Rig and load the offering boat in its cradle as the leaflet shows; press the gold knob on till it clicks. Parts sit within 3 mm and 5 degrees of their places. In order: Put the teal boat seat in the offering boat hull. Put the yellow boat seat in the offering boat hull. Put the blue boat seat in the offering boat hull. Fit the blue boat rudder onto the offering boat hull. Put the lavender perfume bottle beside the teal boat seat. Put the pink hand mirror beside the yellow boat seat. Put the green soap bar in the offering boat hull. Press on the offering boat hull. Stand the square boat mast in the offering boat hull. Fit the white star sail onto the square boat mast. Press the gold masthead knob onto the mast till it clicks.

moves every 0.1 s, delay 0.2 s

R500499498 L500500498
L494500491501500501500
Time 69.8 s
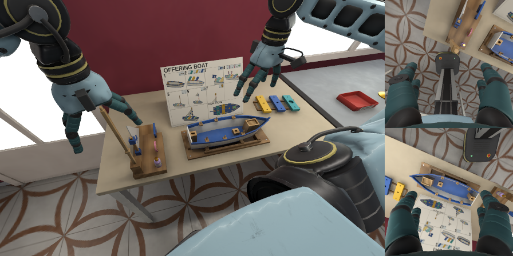C549 R551571351500600500419500441112t519434631i519566631m481566631r481434631e604528297 L453567306500600500581500559112t519566631i519434631m481434631r481566631e408524245

L486500481501500502500
L473500468502500503500
L461501456503500505500
L452501449504500506500
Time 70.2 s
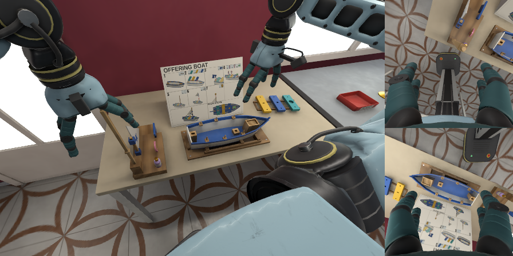C549 R551571351500600500419500441112t519434631i519566631m481566631r481434631e604528297 L450567303499600501581501559112t519566631i519434631m481434631r481566631e406524243

L447500446504500507500
L444500447504500507500
L442499449504500507500e473511433
L440499451504500507500e478514431
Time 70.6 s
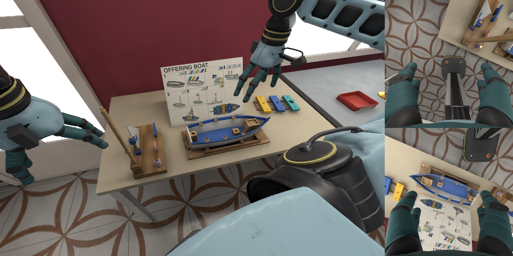C549 R551571351500600500419500441112t519434631i519566631m481566631r481434631e604528297 L435568288493600506581503559112t519566631i519434631m481434631r481566631e394525228

L439498453504500507500e484517431
L438498454504500507500
L437498455505500508500
L436498455505500508500
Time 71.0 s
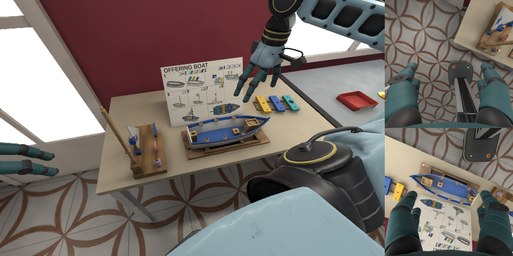C549 R551571352500600500419500441112t519434631i519566631m481566631r481434631e604528297 L415567273485598511581505559112t519566631i519434631m481434631r481566631e386530206

L436498456505500508500
L436499456505499508500
L436499456505499509500
L436500455505499509500
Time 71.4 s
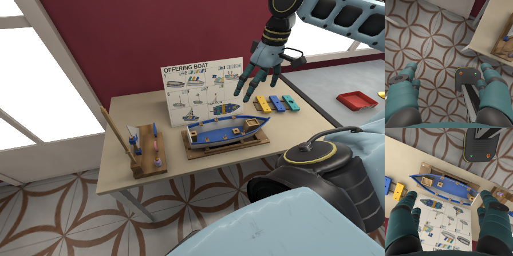C549 R551571352500600500419500441112t519434631i519566631m481566631r481434631e604529297 L395567260478596518580507559112t519566631i519434631m481434631r481566631e385539184

L437500455505500509500
L440501457505500508500
L446501460505500508500
L457501467504499506500
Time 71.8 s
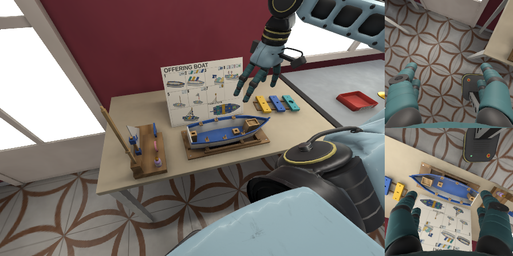C549 R551571352500600500419500441112t519434631i519566631m481566631r481434631e604529298 L374567247470592524580510560112t519566631i519434631m481434631r481566631e391548166

L469500475502499505500e513513485
L481500484
hold
hold
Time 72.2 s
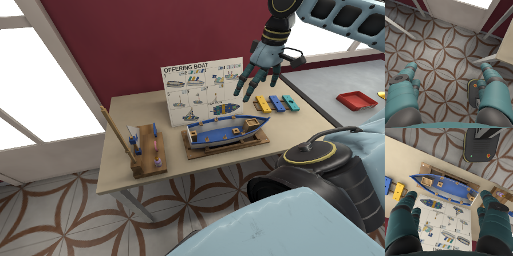C549 R551571352500600500419500441112t519434631i519566631m481566631r481434631e604528298 L361567237464589528579513561112t519566631i519434631m481434631r481566631e397553157

L499499498501500501500
hold
hold
L501500499500500500500
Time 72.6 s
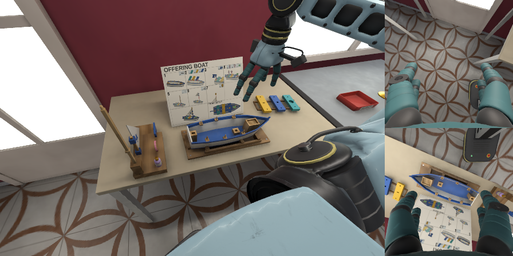C549 R551570352500600500419500441112t519434631i519566631m481566631r481434631e604529298 L359566236463589528578513561112t519566631i519434631m481434631r481566631e398554156

hold
hold
hold
L502499499
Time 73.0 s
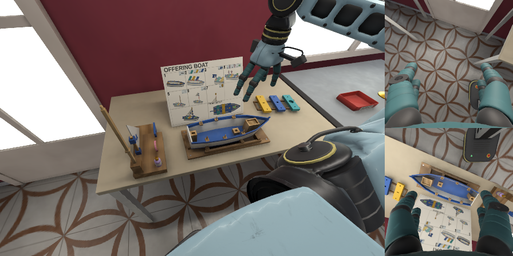C549 R551570352500600500419500441112t519434631i519566631m481566631r481434631e604529298 L359566236463589528578513561112t519566631i519434631m481434631r481566631e398554156

hold
hold
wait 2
B500497500
B499490498
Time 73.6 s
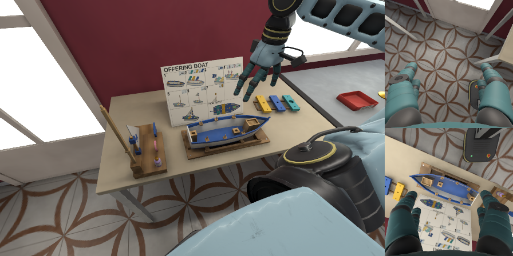C549 R551570352500600500419500441112t519434631i519566631m481566631r481434631e604529298 L359566236463589528578513561112t519566631i519434631m481434631r481566631e398554156

B498481497
B497472495
B496463494
B495455493
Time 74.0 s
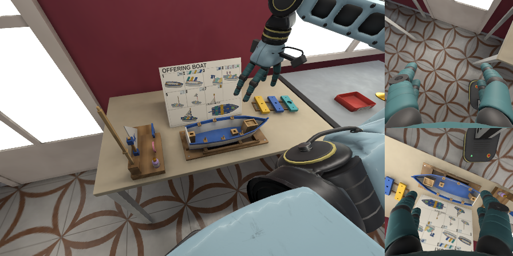C549 R552570352501600500419501441112t519434631i519566631m481566631r481434631e606529299 L360567236464589528578513561112t519566631i519434631m481434631r481566631e400554157

B495448492
B494444491
B493441490
B493438490
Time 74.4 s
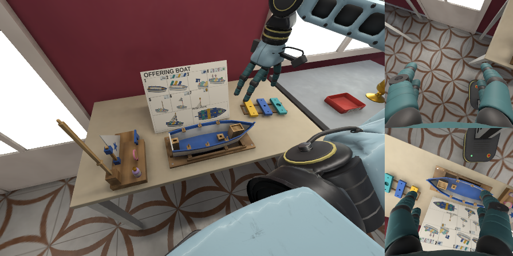C549 R552570352500600500419500441112t519434631i519566631m481566631r481434631e604529298 L360566236463589528578513561112t519566631i519434631m481434631r481566631e398554156

B494437490
B494439490
B494442490
B494445491
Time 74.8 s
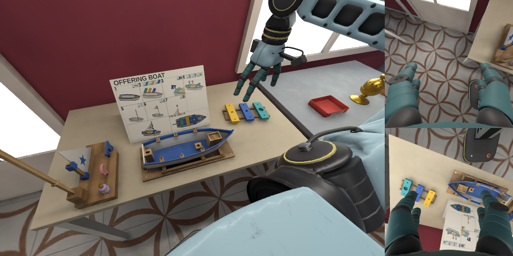C549 R551570352500600500419500441112t519434631i519566631m481566631r481434631e604529298 L359566236463589528578513561112t519566631i519434631m481434631r481566631e398554156

B494450492
B495457494
B496465495
B497474496
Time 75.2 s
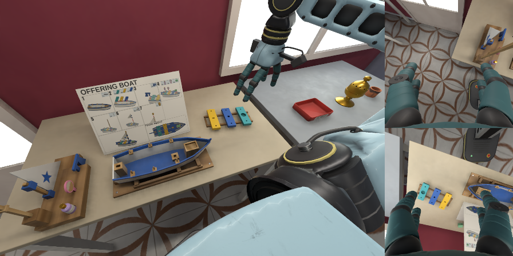C549 R551571352500600500419500441112t519434631i519566631m481566631r481434631e603529297 L359566236463589528578514561112t519566631i519434631m481434631r481566631e397554155

B498483497
B500492498
hold
hold
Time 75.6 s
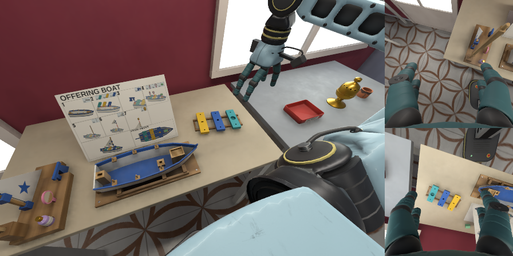C549 R551571351500600500419500441112t519434631i519566631m481566631r481434631e603528297 L359566235463589528578514561112t519566631i519434631m481434631r481566631e397554155

hold
hold
hold
hold
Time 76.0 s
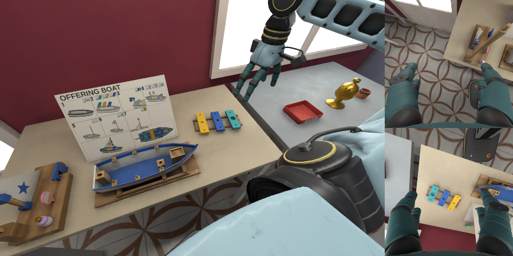C549 R551570352500600500419500441112t519434631i519566631m481566631r481434631e604529298 L359567236463589528578513561112t519566631i519434631m481434631r481566631e398554156

hold
hold
R500510508500503500500t500503500i500497500m500497500r500503500
R501523519500506501500t500512500i500488500m500488500r500512500
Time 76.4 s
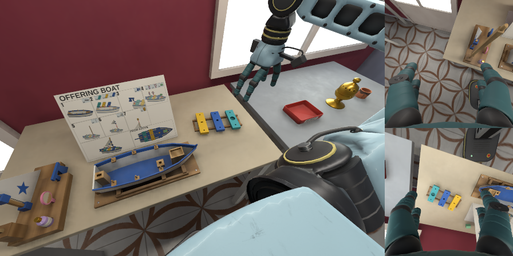C549 R551570352500600500419500441112t519434631i519566631m481566631r481434631e604529298 L359566236463589528578513561112t519566631i519434631m481434631r481566631e398554156

R503539532500509501500
R505550541501511501500t500511500i500489500m500489500r500511500
R507558546501513500500t500511499i500490499m500490499r500510499
R508562547501514500500t500511500i500489500m500489500r500511500
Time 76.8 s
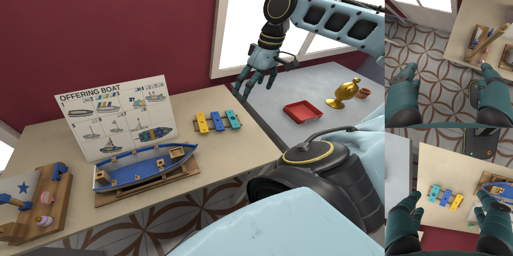C549 R551576357500600499416499446097t519444631i519557632m481557632r481443632e603531302 L359566236463589528578513561112t519566631i519434631m481434631r481566631e398554156

R509564545501514500500t500511500i500489500m500489500r500511500
R508566543501514500500t500505500i500488500m500488500r500512500
R508567541502515500500t500505500i500496500m500496500r500504500
R506569539502515499500t500504500i500496500m500496500r500504500
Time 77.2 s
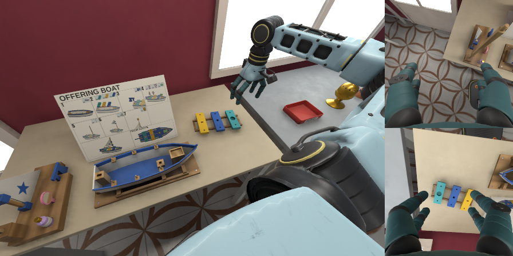C549 R554595372499600499409498458073t519456631i519545631m481545631r481455631e600542311 L359566236463589528578513561112t519566631i519434631m481434631r481566631e398554156

R505569535501514499500i500496500m500496500r500504500
R503568531501513498500t500511499i500482498m500482498r500518498
R502559523501511498500t500504499i500494499m500494499r500506499
R501550516501508498500t500499500i500502500m500502500r500498500
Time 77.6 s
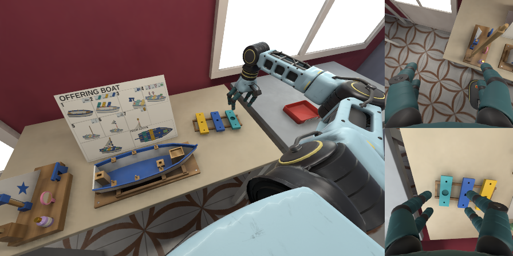C549 R556617385498600499404498473061t519462631i519539631m481539631r481461631e593563318 L359566236463589528578513561112t519566631i519434631m481434631r481566631e398554156

R500537509501505499500
R500526504
R500515501
R501508499
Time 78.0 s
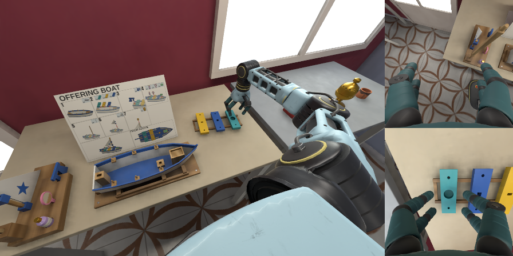C549 R556635391500600499401500483054t519464631i519535631m481535631r481465631e586574321 L359566235463589528578513561112t519566631i519434631m481434631r481566631e398554155

hold
hold
hold
hold
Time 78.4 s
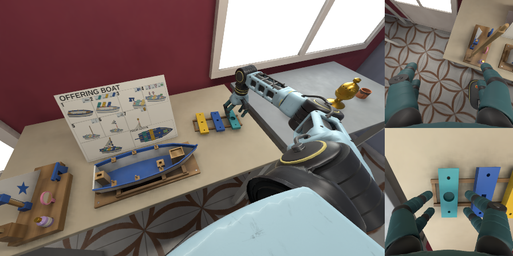C549 R556639392500600500401500484058t519463631i519537631m481537631r481463631e585576321 L359566235463589528578513561112t519566631i519434631m481434631r481566631e398554156

R500499499
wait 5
R501499498
hold
hold
hold
R500507500
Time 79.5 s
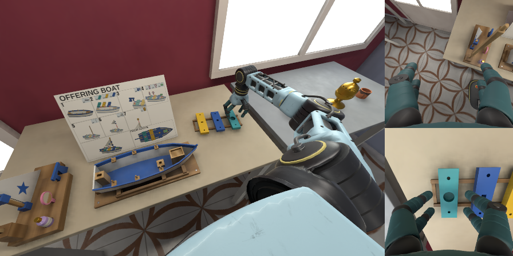C549 R557639392500600500401500484058t519463631i519537631m481537631r481463631e585576321 L359566236463589528578513561112t519566631i519434631m481434631r481566631e398554156

R499516501
R499523502
R499525501
R500521500
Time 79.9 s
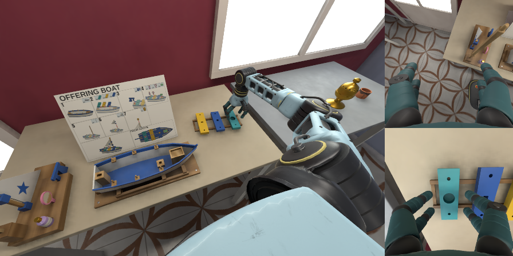C549 R556642392500600500401500484058t519463631i519537631m481537631r481463631e584576321 L359566236463589528578513561112t519566631i519434631m481434631r481566631e398554156

R500515499t500505500i500495500m500495500r500505500
R500509499
Rt500505500i500495500m500495500r500505500
Rt500505500i500495500m500495500r500505500
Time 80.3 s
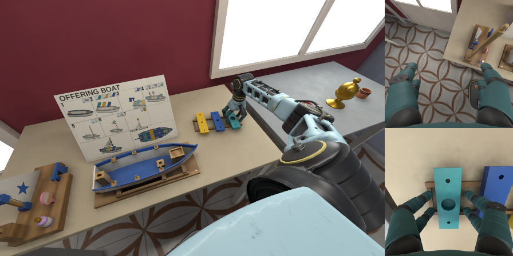C549 R556648392500600500401500484054t519465631i519535631m481535631r481465631e582580321 L359566235463589528578513561112t519566631i519434631m481434631r481566631e398554156

Rt500505500i500495500m500495500r500505500
Rt500505500i500495500m500495500r500505500
Rt500505500i500495500m500495500r500505500
Rt500501500i500499500m500499500r500501500
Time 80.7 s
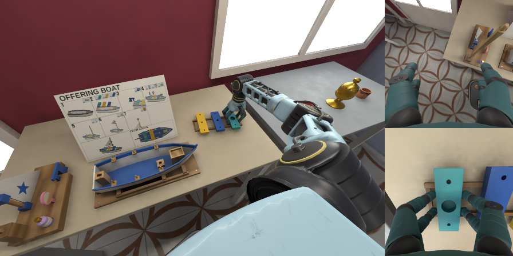C549 R556649392500600500401500484043t519471631i519530631m481530631r481470631e581580321 L359566235463589528578513561112t519566631i519434631m481434631r481566631e398554156

Rt500510498i500484496m500484496r500516496
Rt500520493i500469488m500469488r500530488
R500497499t500527488i500459480m500459480r500540480
R500484499t500526489i500460481r500539481
R497469497t500525490r500538482
R486455489500499500500
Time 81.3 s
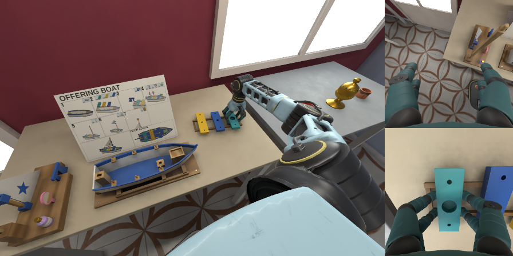C549 R556649392500600500401500484037t519474630i519528631m481527631r481474631e581580321 L359566235463589528578513561112t519566631i519434631m481434631r481566631e398554156

R472449480500498501500
R458451470499498501500
R448457464498498501500
R442464459498497501500
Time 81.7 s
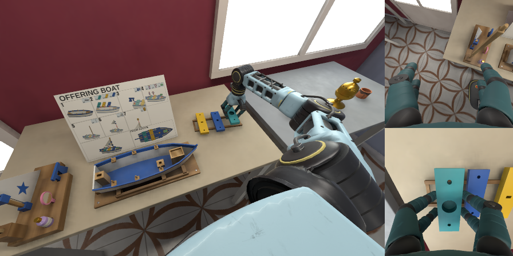C549 R550635389500600500401500483037t519474630i519528631m481527631r481474631e585576321 L359566235463589528578514561112t519566631i519434631m481434631r481566631e398554156

R438471457498497501500
R436476455
R435480454498498501500
R434483455499497501500
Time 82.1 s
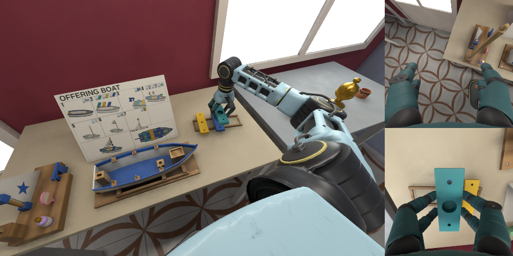C549 R532624377499600499402499481037t519474630i519528631m481527631r481474631e585574321 L359566236463589528578513561112t519566631i519434631m481434631r481566631e398554156

R433485455e467513513
R432487455499497501500e463506516
R432488455e461497519
R432489455499497501500e457493519
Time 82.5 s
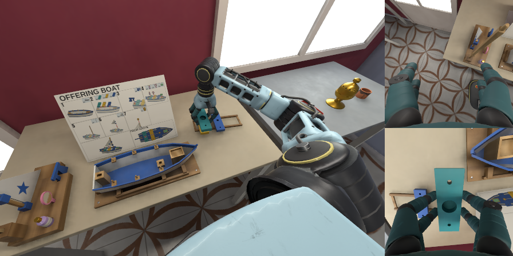C549 R511619362499600499402499478037t519474630i519528631m481527631r481474631e577580325 L359566236463589528578513561112t519566631i519434631m481434631r481566631e398554156

R433491454e452494517
R432492454500497501500e447492515
R432493455500497501500e443492512
R432493455500497501500e439488509
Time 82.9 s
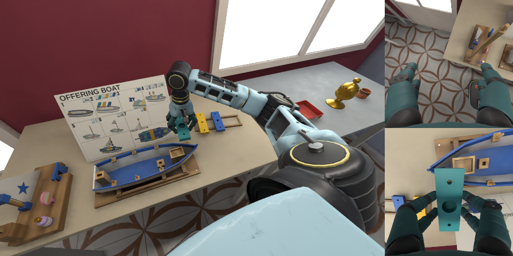C549 R489615348499600498403499476037t519474630i519528631m481527631r481474631e564578331 L359566235463589528578513561112t519566631i519434631m481434631r481566631e398554156

R432494456500497501500e434491503
R431495456e432493497
R431497456501497500500
R431499456501497500500
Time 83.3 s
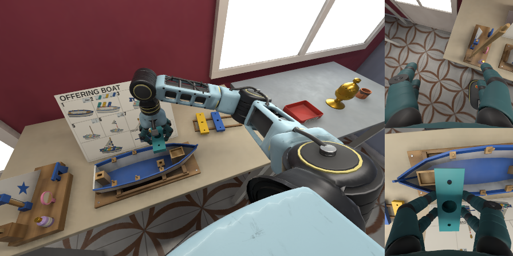C549 R466614334499600498404499473037t519474630i519528631m481527631r481474631e545576334 L359567235463589528578513561112t519566631i519434631m481434631r481566631e398554156

R432501456501497500500
R433504457501497501500
R438509460501497501500
R452517469
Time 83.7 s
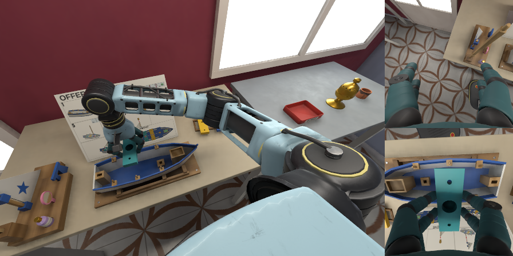C549 R444613321500600499405500470037t519474630i519528631m481527631r481474631e522574329 L360566235463589528578513561112t519566631i519434631m481434631r481566631e399554156

R469524479501498501500
R484525489
R494522495501499501500
R499515499
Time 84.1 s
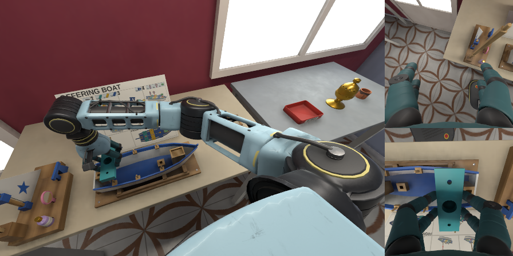C549 R429619312501600499405501467037t519474630i519528631m481527631r481474631e506573320 L360566236463589528578513561112t519566631i519434631m481434631r481566631e399554156

hold
hold
hold
R501500499
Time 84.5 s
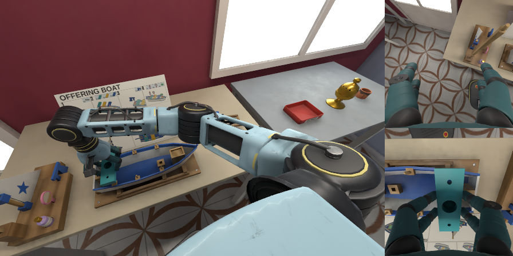C549 R428624311500600500406500467037t519474630i519528631m481527631r481474631e504575318 L360566236463589528578513561112t519566631i519434631m481434631r481566631e399554156

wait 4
R502499500
hold
R503499501
hold
R502499500
hold
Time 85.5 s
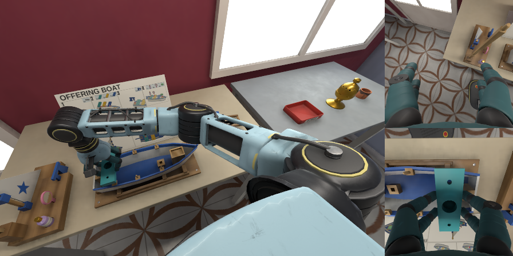C549 R428624311500600500406500467037t519474630i519528631m481527631r481474631e504575318 L360566236463589528578513561112t519566631i519434631m481434631r481566631e399554156

Rt500524491i500460480
R502500500
R503503500500500501500
R504505500
R505506500500499502500
R505506500
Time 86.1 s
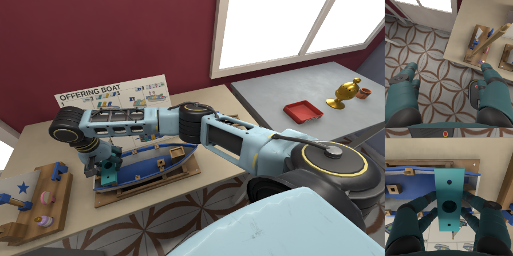C549 R428625311500600500406500467037t519474630i519528631m481527631r481474631e505576318 L360566236463589528578513561112t519566631i519434631m481434631r481566631e399554156

R504506500
R502507500
R501507500
R501507500
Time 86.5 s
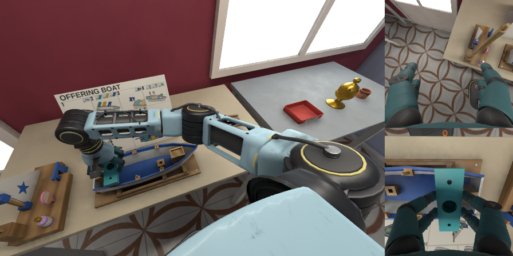C549 R429627311498600500406498466037t519474630i519528631m481527631r481474631e506577319 L360566236463589528578513561112t519566631i519434631m481434631r481566631e399554156

R502507500
R502507500
R502507500
R502507500
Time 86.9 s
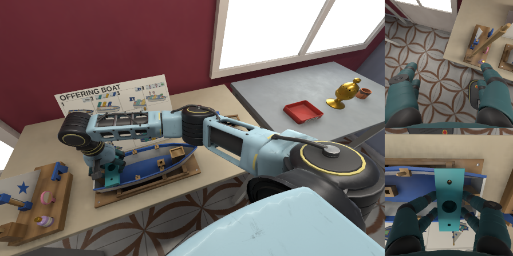C549 R429629311498600500406498466037t519474630i519528631m481527631r481474631e506578319 L360566236463589528578513561112t519566631i519434631m481434631r481566631e399554156

R502507499
R502506500
R502506500
R501499500
